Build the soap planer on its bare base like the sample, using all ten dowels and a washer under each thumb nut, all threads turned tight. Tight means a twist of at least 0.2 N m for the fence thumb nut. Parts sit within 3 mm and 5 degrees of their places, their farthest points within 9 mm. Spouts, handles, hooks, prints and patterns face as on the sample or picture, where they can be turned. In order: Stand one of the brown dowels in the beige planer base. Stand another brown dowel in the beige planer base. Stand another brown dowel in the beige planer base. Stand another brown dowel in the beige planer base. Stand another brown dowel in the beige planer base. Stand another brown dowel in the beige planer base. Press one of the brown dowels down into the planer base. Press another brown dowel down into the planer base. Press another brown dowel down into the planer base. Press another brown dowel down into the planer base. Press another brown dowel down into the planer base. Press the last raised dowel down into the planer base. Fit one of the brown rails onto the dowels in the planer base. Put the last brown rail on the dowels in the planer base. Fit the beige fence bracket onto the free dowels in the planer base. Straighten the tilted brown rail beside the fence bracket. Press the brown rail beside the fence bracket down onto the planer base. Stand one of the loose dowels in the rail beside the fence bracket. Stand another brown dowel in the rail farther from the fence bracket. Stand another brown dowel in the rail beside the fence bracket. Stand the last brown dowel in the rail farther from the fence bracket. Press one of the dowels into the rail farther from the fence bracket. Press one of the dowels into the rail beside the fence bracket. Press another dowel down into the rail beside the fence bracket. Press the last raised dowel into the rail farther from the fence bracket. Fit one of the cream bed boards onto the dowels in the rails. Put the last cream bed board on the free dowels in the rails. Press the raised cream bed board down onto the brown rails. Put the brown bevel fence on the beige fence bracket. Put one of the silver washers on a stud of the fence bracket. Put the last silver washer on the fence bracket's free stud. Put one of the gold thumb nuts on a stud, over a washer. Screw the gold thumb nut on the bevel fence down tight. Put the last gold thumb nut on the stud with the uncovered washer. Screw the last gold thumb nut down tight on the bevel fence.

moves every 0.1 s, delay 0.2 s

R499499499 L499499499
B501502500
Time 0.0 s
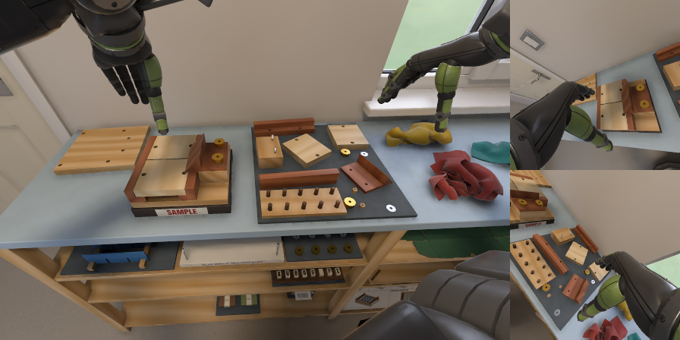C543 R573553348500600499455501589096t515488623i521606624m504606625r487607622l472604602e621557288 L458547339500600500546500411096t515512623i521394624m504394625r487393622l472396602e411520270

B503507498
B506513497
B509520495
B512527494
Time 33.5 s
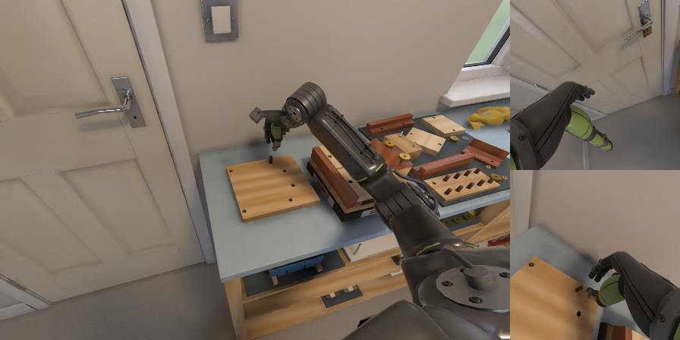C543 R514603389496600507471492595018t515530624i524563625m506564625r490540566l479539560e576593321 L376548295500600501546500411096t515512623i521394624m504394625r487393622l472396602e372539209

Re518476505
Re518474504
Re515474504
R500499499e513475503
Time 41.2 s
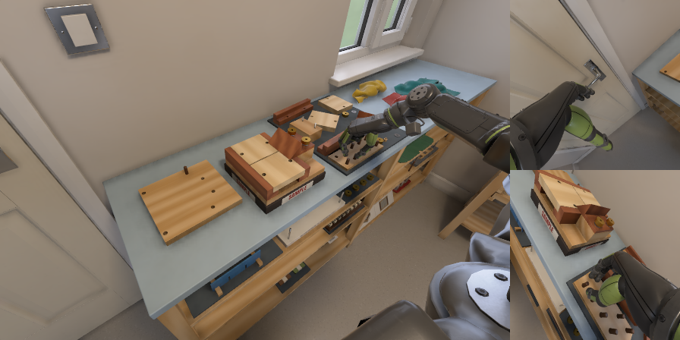C543 R575612389495600502408494539018t515530624i524563625m506564625r490540566l479539560e610558308 L376547295500600500546500411096t515512623i521394624m504394625r487393622l472396602e372539209

hold
hold
R499498499
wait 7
R499500497
R498502497
R499505497
R500507498
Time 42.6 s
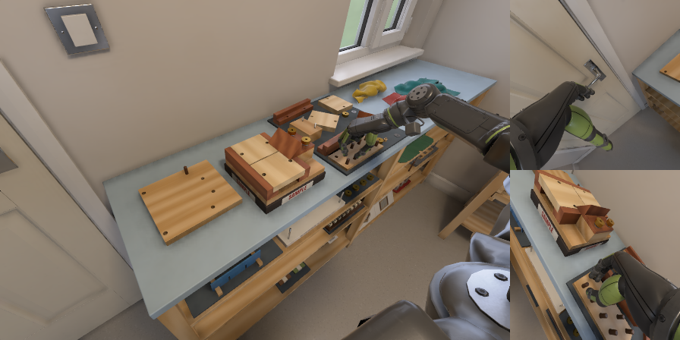C543 R575613389495600502408494539018t515530624i524563625m506564625r490540566l479539560e610558307 L376547295500600500546500411096t515512623i521394624m504394625r487393622l472396602e372539209

R500507499
R500506499
R500505499
R500503499
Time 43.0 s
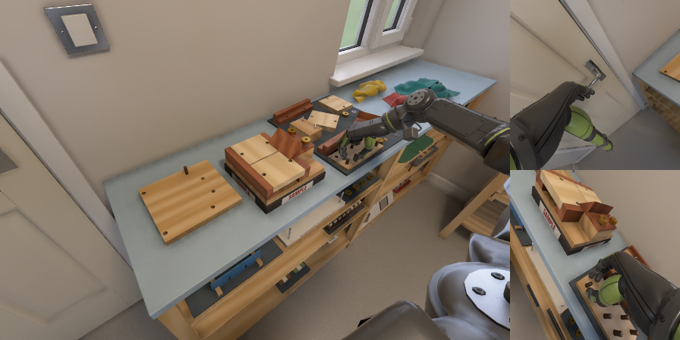C543 R575616388494600502408494539018t515530624i524563625m506564625r490540566l479539560e610559308 L376547295500600500546500411096t515512623i521394624m504394625r487393622l472396602e372539209

hold
hold
hold
Rt500504500i500496500m500496500
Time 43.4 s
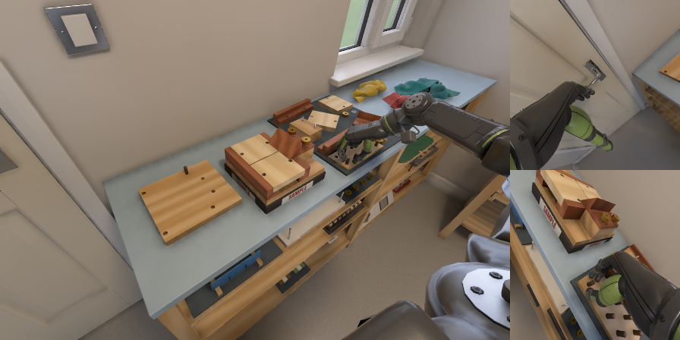C543 R575618388495600502408494539018t515530624i524563625m506564625r490540566l479539560e610559308 L376547295500600500546500411096t515512623i521394624m504394625r487393622l472396602e372539209

hold
Ri500496500
Rt500503500i500496500m500496500
Rt500503500
Rt500501500i500499500m500501500
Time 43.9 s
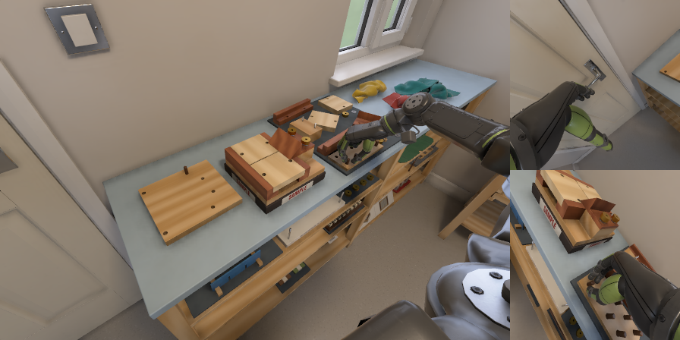C543 R575617388495600502408494539010t515535624i524559625m506559625r490540566l479539560e610559308 L376547295500600500546500411096t515512623i521394624m504394625r487393622l472396602e372539209

Rt500503499i500499499m500499499r500500498l500501498
Rt500501500i500499500m500499500r499500500l500500499
Rt500502499m500498500r500500499l500500498
Rr500501498l500500498
